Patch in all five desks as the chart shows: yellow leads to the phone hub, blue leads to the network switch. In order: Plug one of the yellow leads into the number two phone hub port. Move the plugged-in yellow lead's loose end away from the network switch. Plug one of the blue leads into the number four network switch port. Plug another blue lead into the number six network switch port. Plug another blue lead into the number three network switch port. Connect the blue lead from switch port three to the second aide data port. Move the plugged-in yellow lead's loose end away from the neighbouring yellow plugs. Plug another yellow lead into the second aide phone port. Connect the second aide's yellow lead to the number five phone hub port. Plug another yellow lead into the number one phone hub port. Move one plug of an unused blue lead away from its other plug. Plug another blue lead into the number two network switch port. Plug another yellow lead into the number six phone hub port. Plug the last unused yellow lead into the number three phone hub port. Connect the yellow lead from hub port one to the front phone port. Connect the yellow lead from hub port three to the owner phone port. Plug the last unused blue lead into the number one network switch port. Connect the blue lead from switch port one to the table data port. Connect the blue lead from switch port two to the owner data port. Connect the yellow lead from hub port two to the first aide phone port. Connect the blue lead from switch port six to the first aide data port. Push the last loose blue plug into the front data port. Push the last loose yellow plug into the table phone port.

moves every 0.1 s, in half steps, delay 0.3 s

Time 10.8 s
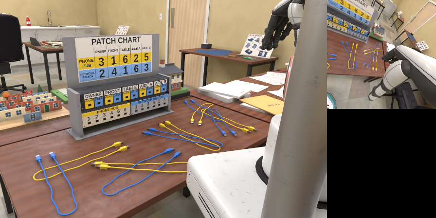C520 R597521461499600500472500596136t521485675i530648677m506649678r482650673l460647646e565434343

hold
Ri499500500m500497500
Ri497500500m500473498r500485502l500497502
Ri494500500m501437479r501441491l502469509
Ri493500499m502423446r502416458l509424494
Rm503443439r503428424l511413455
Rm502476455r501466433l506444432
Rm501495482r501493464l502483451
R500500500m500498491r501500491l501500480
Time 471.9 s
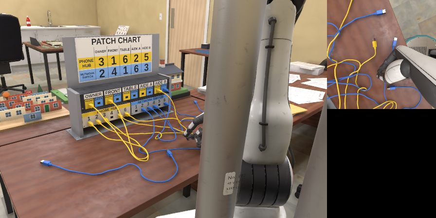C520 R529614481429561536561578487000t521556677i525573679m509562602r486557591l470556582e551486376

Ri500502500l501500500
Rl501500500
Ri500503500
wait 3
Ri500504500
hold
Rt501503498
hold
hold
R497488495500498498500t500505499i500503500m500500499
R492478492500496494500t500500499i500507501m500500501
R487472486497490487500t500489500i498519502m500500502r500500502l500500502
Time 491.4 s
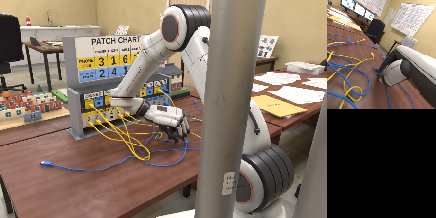C520 R520616481536592516593465490000t522550676i523582678m509562605r486557593l470555584e515506405

R517498498t500501500i500499500m500500501r500500501l501500500
R517498498t500501500m500501498r500501498l500501499
R517498498m500500496l500501497
R516498496i500499500m500500496r500500496l500501497
R515500498t500499500i500502500m500500505r500499504l500499504
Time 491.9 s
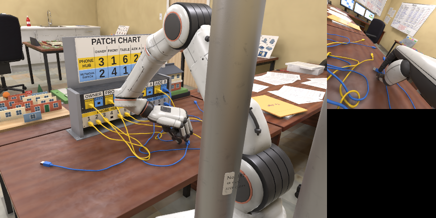C520 R524616480536592516593466490000t521552676i523581677m509562603r486557592l470556583e517504405

R513500497t500501500i500499500m500500502r500500502l501499502
R511500497t500498501i500502501m500499504r500500503l501499504
R507498498m500500502r500500502
R506498500l500500502
R504498499
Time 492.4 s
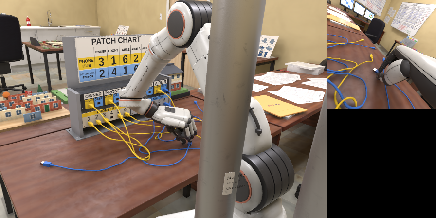C520 R528617480536592516593466490000t521553676i523580677m509562603r486557592l470556583e519503404

hold
hold
R504500499500510500500
R510502500500520502500
R512504503500524502500
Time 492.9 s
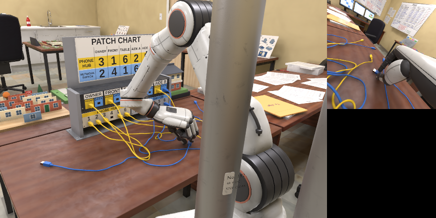C520 R528616480536592516593465490000t521552677i523581678m509562605r486557594l470556585e519503404

R510504502501522504500
R511502499503518513500
R513500497507512520500
R514500495508506527500i499501500
R512502495509502529500
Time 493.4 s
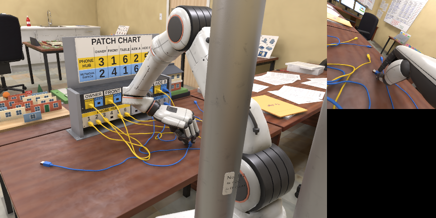C520 R530618480534594510591470472000t521552677i523581678m509562605r486557594l470556585e520506409

R510504494509500529500
R508506494508500525500
R505506497506500518500i500497499
R502504499502500509500i501496499
Ri501495499
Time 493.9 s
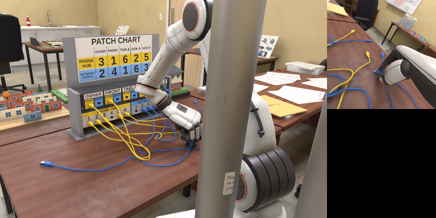C520 R532619479511598518594496467001t522551677i522585679m509562605r486557594l470556585e530497401

R500504500500500502500
Ri500494499
Rt499501500
R500504500t499498499i500497498
R500502500t500494499i500501498
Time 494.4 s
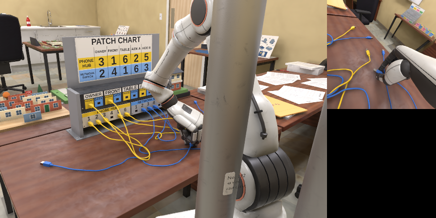C520 R532619479506598519594500467001t522551677i522584679m509562605r486557594l470556585e531496399

R500498500t499493499
R500486498i499503499
R500476498i499504500
R500470500t500501501i499503501
R502474500
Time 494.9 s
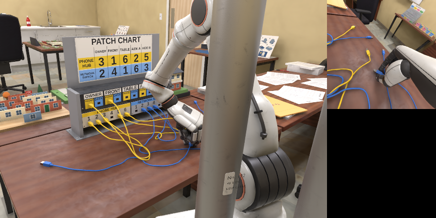C520 R532618479506598519594500467008t521544676i522584677m509562605r486557594l470556585e531496399

R502482499i500501501
hold
hold
hold
hold
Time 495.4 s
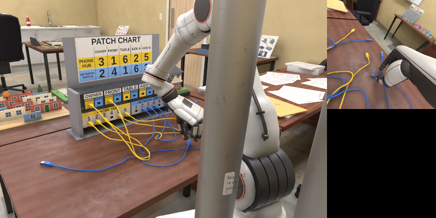C520 R532613479506598519595501467009t521545677i522587678m509562605r486557594l470556585e533494396

hold
hold
hold
hold
hold
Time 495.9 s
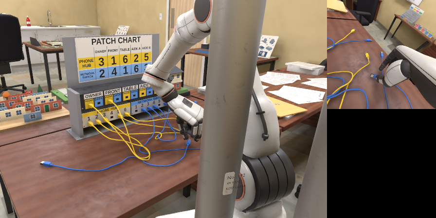C520 R532613479506598519594500467009t521545677i522588678m509562605r486557594l470556585e533495396

hold
hold
hold
R489500501497498489500t501502500i500499500
R479502503494496476500t500506500i500495500
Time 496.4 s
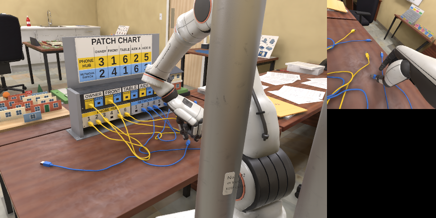C520 R532613479506598519594500467009t521545677i522588678m509562605r486557594l470556585e533495396

R472504505493496471500
R474504504493496471500t500506500i500495500
R476506504492496473500t500503499i500497499
R476506504492496473500t501504499i501496499m500500497r500501497l500500497
R474506504492496473500t500501500i500499500m499500500r499500500l501500500
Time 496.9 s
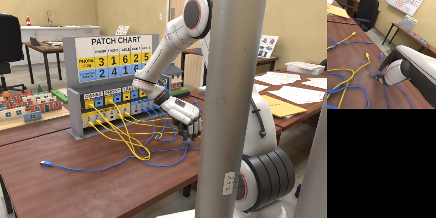C520 R528613480522597514594483470001t521550677i522583678m509562605r486557594l470556585e524501404

R477506502492496475500t500503499i500497499m500500498r500500498l501500498
R487510501496496484500m500500496r500501497l501501497
R500514500500498494500t500499500i500500501m500500501r500500501l500500501
R509510498i500501501
R513506497i500502501m500500503r500500503
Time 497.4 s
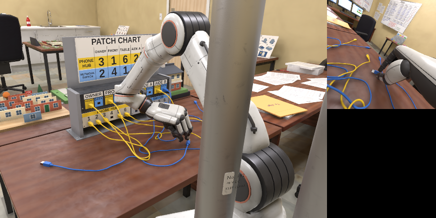C520 R523615481544589508588459475000t522555676i523578677m509562603r486557591l470556582e513512412

R516502496m500500501r500500501
R516500496
R516500496
R516500496
R515500498
